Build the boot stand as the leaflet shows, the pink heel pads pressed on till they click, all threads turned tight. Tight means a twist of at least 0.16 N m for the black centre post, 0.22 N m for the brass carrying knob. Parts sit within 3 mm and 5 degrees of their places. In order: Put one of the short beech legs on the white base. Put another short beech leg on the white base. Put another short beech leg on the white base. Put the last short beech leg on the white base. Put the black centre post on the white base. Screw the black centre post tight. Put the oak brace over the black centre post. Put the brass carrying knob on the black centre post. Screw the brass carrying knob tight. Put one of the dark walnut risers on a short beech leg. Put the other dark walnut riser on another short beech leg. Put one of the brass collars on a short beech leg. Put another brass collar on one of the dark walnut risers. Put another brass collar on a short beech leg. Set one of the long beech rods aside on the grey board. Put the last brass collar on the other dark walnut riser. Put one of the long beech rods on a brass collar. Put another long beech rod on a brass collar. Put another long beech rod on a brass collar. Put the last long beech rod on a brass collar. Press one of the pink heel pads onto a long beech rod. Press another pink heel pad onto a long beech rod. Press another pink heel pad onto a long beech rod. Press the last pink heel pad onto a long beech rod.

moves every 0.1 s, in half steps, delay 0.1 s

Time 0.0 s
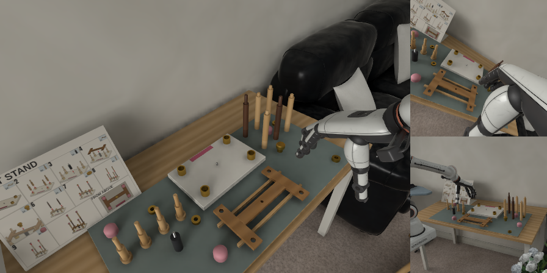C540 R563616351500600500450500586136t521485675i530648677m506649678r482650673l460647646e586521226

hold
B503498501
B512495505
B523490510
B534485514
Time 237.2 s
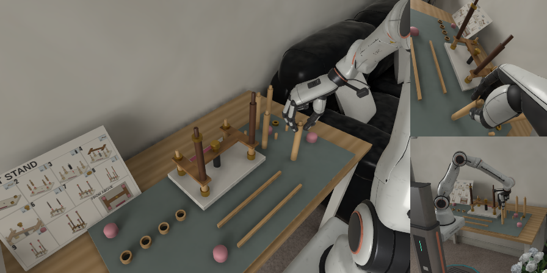C540 R574648432497600503401497516018t522546677i534584678m509586678r486561579l469560572e584531345

R501496498500496500500t500498500i500503500m500503500
R501486498t500492500i500509500m500508500r500498505l501498504
R499474497t500491500i500511500m500509500l500498504
R499462497r500496506l501497508
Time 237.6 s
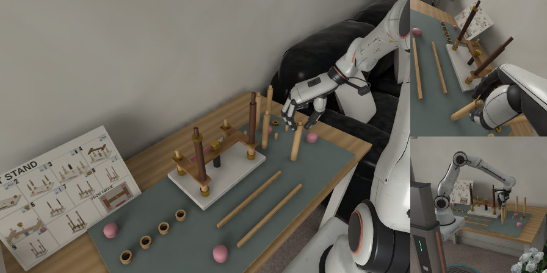C540 R575646432497600503401497514029t521541677i534591678m509592678r486559582l469558574e584531345

R499456497r500499508l500499505
R501460498r500499506l500500505
R500470500r500501505l500500502
R498486499r500500503l501500502
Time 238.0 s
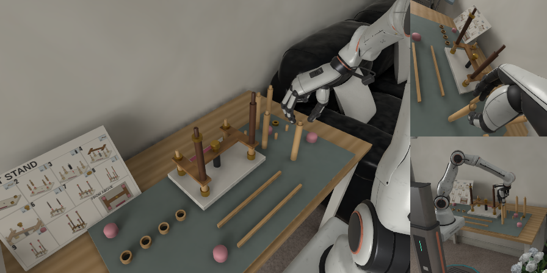C540 R575637432497600503401497514039t521536676i534597678m509597678r486557590l469557581e583529341

Rr500500503l501500502
Rl501500502
Rl500499502
hold
hold
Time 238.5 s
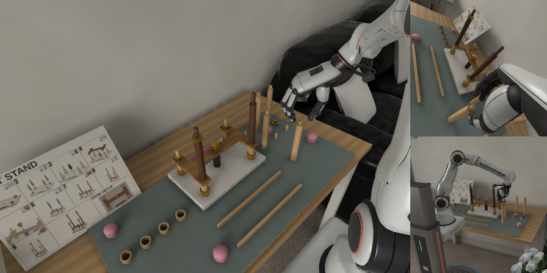C540 R575637432497600503401497514039t521536677i534597678m509597678r486557594l470556584e583529341

Rl501500500
R501500498
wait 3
Rt500498501i500503501m500499499
Rt500488502i498515503m499488492
Rt500470503i496533503m498473468
Rt500462500i491540499m499471447
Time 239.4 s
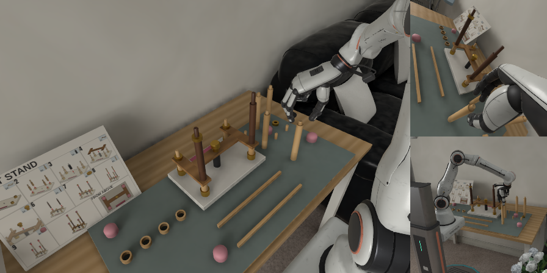C540 R575637432497600503401497514054t521522679i532615682m507581665r486557594l470556584e583529341

Rt500463496i492533495m502483445
Rt500476496i492518495m502493463
Rm501496487
Rm500498494
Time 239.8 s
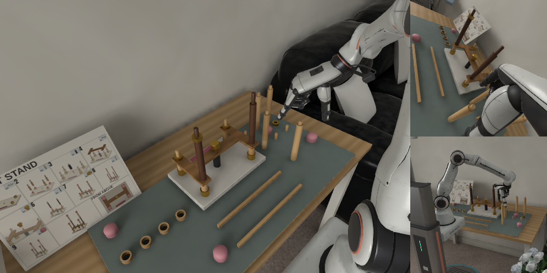C540 R575637432497600503401497514099t521485675i522647677m509562609r486557594l470556584e583529341

Rm500500497
R498498499t500502501i500498501
R500488500t500508502i500492502
R502476501500502500500t500511501i500489501
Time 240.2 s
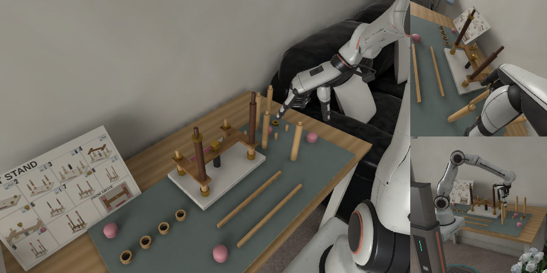C540 R575636432497600503401497514096t521486676i521645677m509562606r486557594l470556584e583529341

R505472512499510502500t500513501i500489501
R509480525499518502500i500488500
R513500534498522504500i500488500
R514520537500526504500i500489500
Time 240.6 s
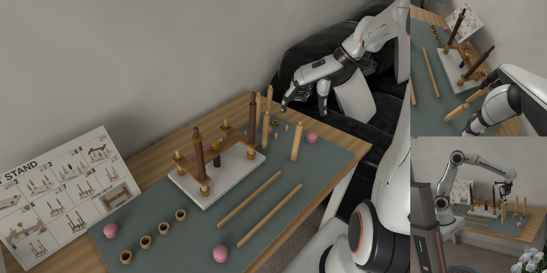C540 R577632438496600502403495525073t521501679i522628678m509562606r486557594l470556584e584530342

R515532540500528504500t500502498i500489500
R515534540500530504500t500508499i500488499
R517534541501530503500t500510500i500489494
R517534541503528504500t500511500i500488485
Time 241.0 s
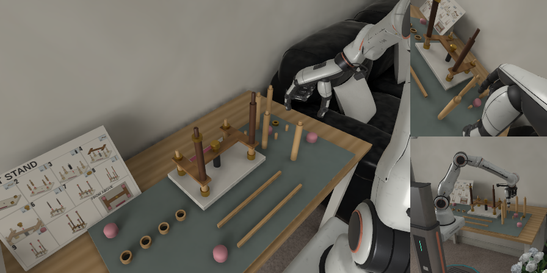C540 R580640447493600501411493546058t521507677i522612676m509562606r486557594l470556584e587533347

R514536542503528504500t500512500i502488480
R511534540501530503500t500510499i502491486
R507532538501530503500t500509494i501497494
R503534538501528503500t501510487i500499499
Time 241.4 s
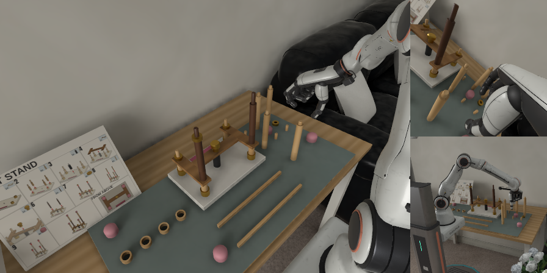C540 R583648456490599502424491564038t522521675i524599657m509562606r486557594l470556584e589536352

R500534538501528503500t502511480
R498534538501528503500t501510485
R495534538501530503500t499501502i501497499m500500499r500500499
R492534536501530503500t498496505i500499500m500500499r499500500
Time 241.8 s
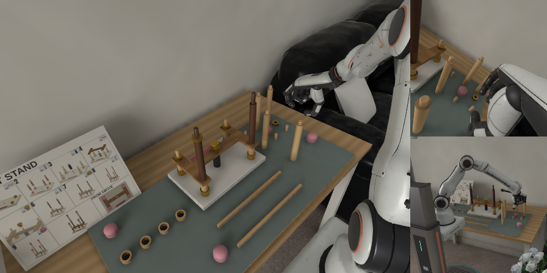C540 R582656465487599502440490579026t523533658i524598656m509562606r486557594l470556584e589540357

R487532536501528503500t500501496m499500500r499500500
R485534537499528502500t501502495m500500501r500500501
R484534539499530502500t501504497i501497499m500500498r500500498l500500499
R480534537498530504500t501501498i500501500m501500500r501500500l500500501
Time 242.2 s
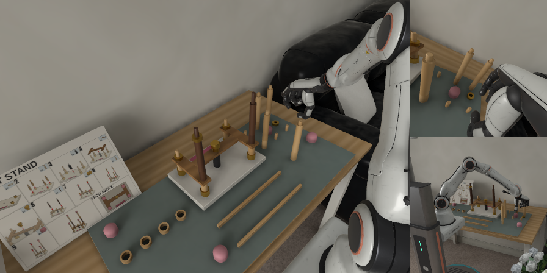C540 R579663474485599502458491591026t523533657i524598656m509562605r486557594l470556584e587544362

R477534535498528504500t500502498i500498499m500500499r500500499l500500499
R474534536499528502500t500500497i499502500m500500501r500500501l501500501
R474532536499530502500t500500499
R474532536498530504500m500500501
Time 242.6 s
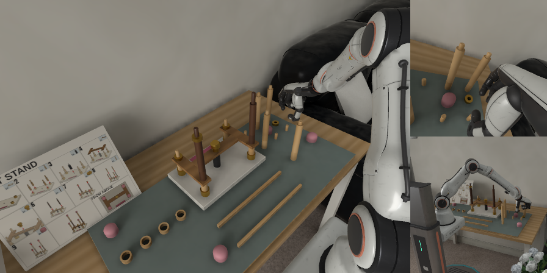C540 R574671482482598503479494598024t523534655i524598656m509562605r486557594l470556585e583548367

R474534536498528504500
R474536536499528502500
R478540529499524502500
R484542521499518502500
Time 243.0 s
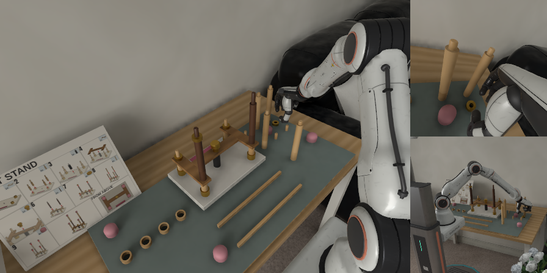C540 R569680490479598503499496600025t523534655i524599656m509562605r486557594l470556585e580555373

R492536511500510500500
R495524504
R497512501
hold
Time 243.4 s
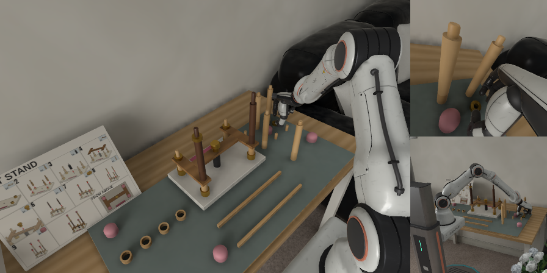C540 R568686492479598504503497600025t523534655i524599656m509562605r486557594l470556585e579559376

hold
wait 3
R499496497
hold
hold
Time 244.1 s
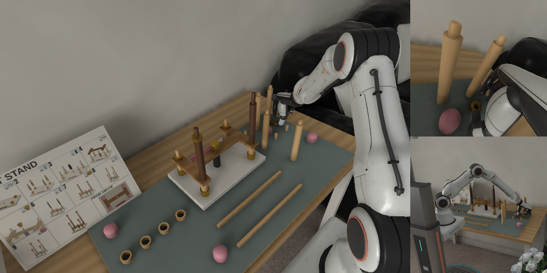C540 R568686492479598504503496600025t523534655i524599656m509562605r486557594l470556585e578559376

hold
R502510496
R503522495
R501528494
R499522497
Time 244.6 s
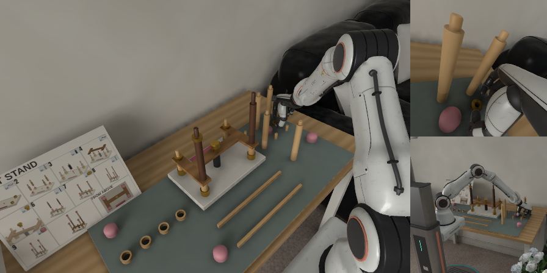C540 R568689491480598504503497600025t523534655i524599656m509562605r486557594l470556585e579560377

R501512498
hold
hold
hold
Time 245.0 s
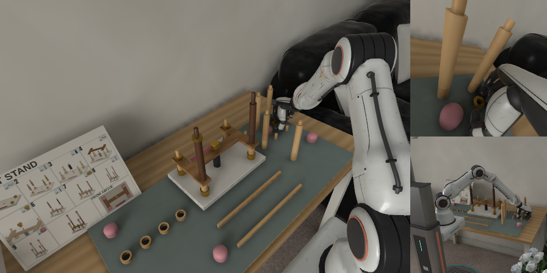C540 R568692491479598504504497600024t524535654i524599656m509562605r486557594l470556585e579562378

Rt500506500i500496500
hold
Ri500495500
Ri500495500
hold
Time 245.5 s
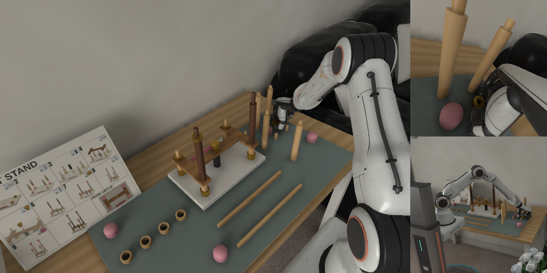C540 R568692491480598504504497600017t524540654i524593656m509562605r486557594l470556585e579562378

Rt500502500i500495500
Rt501502500i501495500
Rt501503500i501495500
Rt500499500i500499500
Rt500501499i500498498m500500498r500500498l500500498
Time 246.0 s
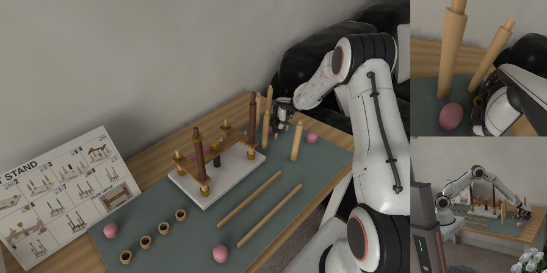C540 R569692491480598504504497600013t524541655i525589657m509562605r486557594l470556585e579562378

Rt500504498i500496497m500499495r500500496l500500496
Ri501495497r500500496l501500496
R499488497t501506499i501494499m500500495r500500496l501501496
R499472497m500500495r500500496l501501496
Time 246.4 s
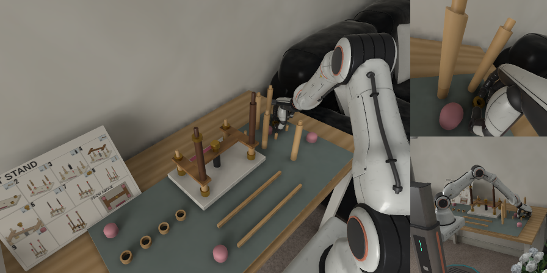C540 R568692491480598504503497600012t524541654i525588656m509561600r486557589l470556580e579561378

R499450497i501495499r500501496
R500430496t500503499i500497499m500500496r500501496l500501497
R500412496m500500496r500501496l500501497
R501400498t500504498i501496498m500500496r500501496l500501497
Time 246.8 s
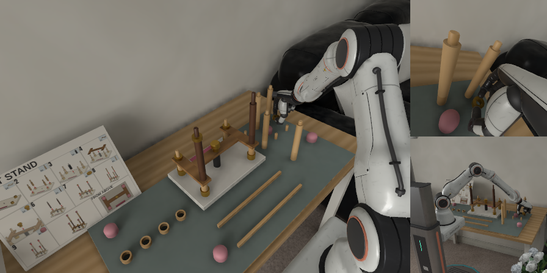C540 R568680491479598505504496600012t525541655i525588657m509561595r486558585l470557577e578556375

R502394496t500505498m500501497r499501497l500501497
R502394496t500506498i501495497m500501497r499501497
R499394493m500502498r499502498l500501498
R497394489498498499500t501507498i501494498m500502498
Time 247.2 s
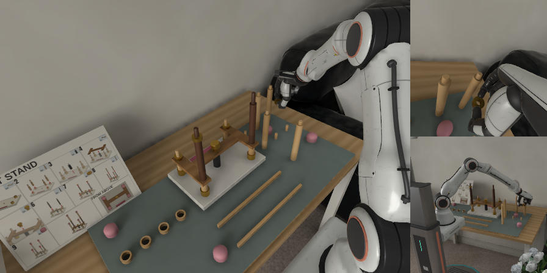C540 R568655491479598505504496600012t524542654i525588656m509562590r486559580l469559573e577544364

R490394481498492499500r500502499
R482398470500486500500
R472408458499482502500
R466418445497476501500
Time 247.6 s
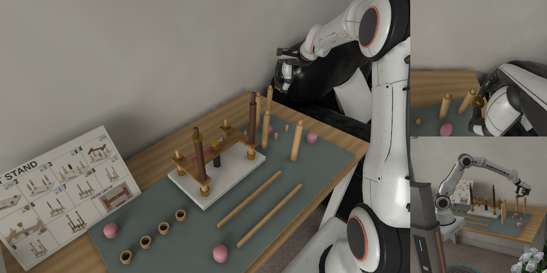C540 R564634485479598504495495600013t524542654i525588657m509564589r486560580l469559572e576536353

R460428435498472499500
R454434428499468502500
R450442424497466501500
R450444424497466501500
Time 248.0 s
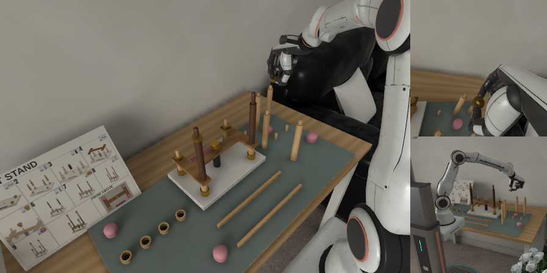C540 R555620470480598499473495596013t524542654i525588657m509564589r486561580l469559572e575528341

R450444424497466501500
R450444424496466503500
R450444424496466503500
R450444424496466503500
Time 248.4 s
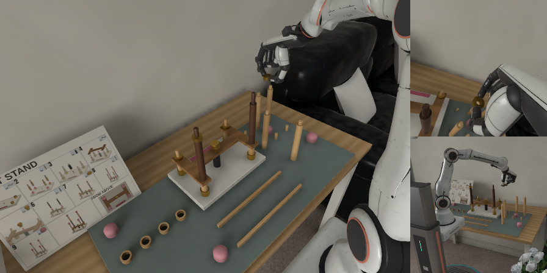C540 R544608454481598495451495587013t525542654i525588657m509564589r486561580l469559572e573524330

R450446424497466501500
R452448425497468501500
R454470433496470503500
R462506444495474502500
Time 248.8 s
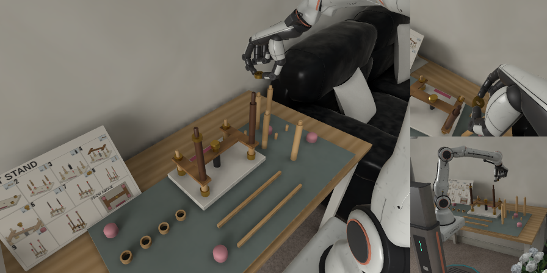C540 R534598438483598491432495573013t525542654i525588657m509564589r486561580l469559572e572522320

R475532462495482502500
R487536482
R497528494499496502500
hold
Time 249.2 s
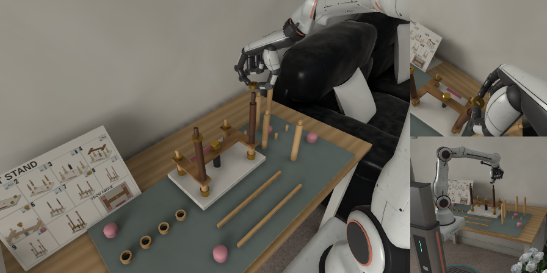C540 R530605432484598488426496567013t525542654i525588657m509564589r486561580l469559572e571522321

hold
hold
R504510502
R504520505498500499500
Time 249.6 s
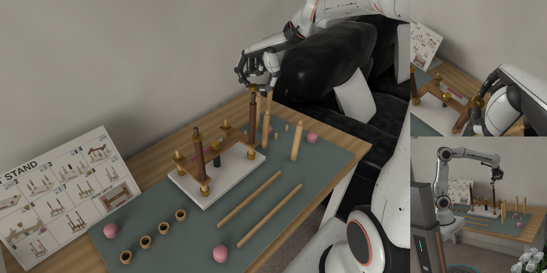C540 R530606433483598488426496567013t525542654i525588657m509564589r486561580l469559572e571522321

R503520504
R500514500
R499516497
R499520497
